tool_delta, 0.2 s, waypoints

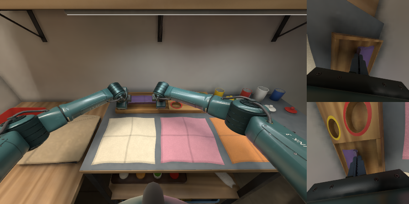R 39 442 566, 1 79 62, 1 62 -79, 2. L -163 444 565, -1 78 62, 0 -62 78, 2. Base. Head 0 38. Camera 481, 0 61 79, 100 0 0

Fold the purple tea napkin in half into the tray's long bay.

R504508502498501500498 L503491501502501500498 B500500500
